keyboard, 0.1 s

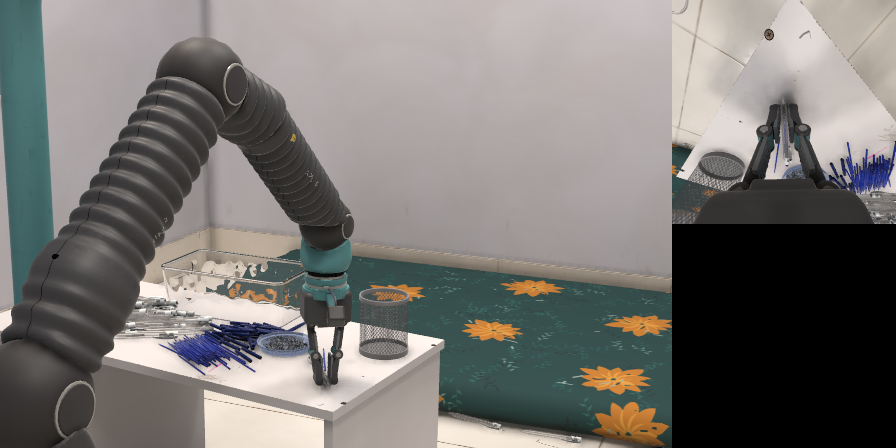R -13 589 1538, 0 100 0, -98 0 -20, 8. Camera 604, 0 23 97, 100 -1 0

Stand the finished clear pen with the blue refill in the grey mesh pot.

> d2 r5 q1 x8
